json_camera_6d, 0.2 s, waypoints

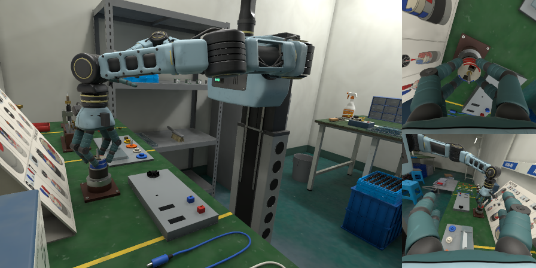R -309 -216 852, 53 32 -79, -81 -10 -58, 112, tips 19 -66 131, 19 66 131, -19 66 131, -19 -66 131. L -266 62 586, -6 96 26, 55 -18 82, 21, tips 19 19 130, 19 -18 131, -19 -18 130, -19 19 130. Base. Camera 323, 6 -96 -26
{"right": {"position": [-0.309, -0.216, 0.852], "rotation": [0.269, -0.942, -0.203, -0.806, -0.105, -0.582], "gripper": 0.112, "thumb": [0.019, -0.066, 0.131], "index": [0.019, 0.066, 0.131], "middle": [-0.019, 0.066, 0.131], "ring": [-0.019, -0.066, 0.131]}, "left": {"position": [-0.266, 0.062, 0.586], "rotation": [-0.832, -0.194, 0.519, 0.551, -0.180, 0.815], "gripper": 0.021, "thumb": [0.019, 0.019, 0.130], "index": [0.019, -0.018, 0.131], "middle": [-0.019, -0.018, 0.130], "ring": [-0.019, 0.019, 0.130]}, "base": [0.000, 0.000, 0.000]}

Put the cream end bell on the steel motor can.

{"right": {"position": [-0.309, -0.216, 0.852], "rotation": [0.270, -0.941, -0.203, -0.806, -0.105, -0.583], "gripper": 0.112, "thumb": [0.019, -0.066, 0.131], "index": [0.019, 0.066, 0.131], "middle": [-0.019, 0.066, 0.131], "ring": [-0.019, -0.066, 0.131]}, "left": {"position": [-0.266, 0.067, 0.587], "rotation": [-0.832, -0.194, 0.519, 0.550, -0.179, 0.815], "gripper": 0.005, "thumb": [0.018, 0.011, 0.128], "index": [0.020, -0.004, 0.126], "middle": [-0.018, -0.004, 0.124], "ring": [-0.018, 0.004, 0.124]}, "base": [0.000, 0.000, 0.000]}
